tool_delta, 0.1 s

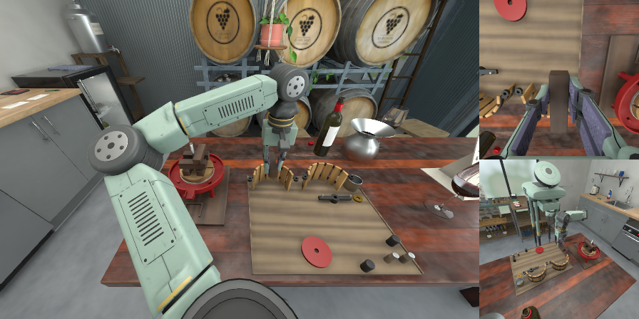R 106 342 379, 1 100 0, -100 1 2, 27. Base. Head 0 40. Camera 555, 0 64 77, 100 0 0

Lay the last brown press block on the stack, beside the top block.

R488556482500500501489
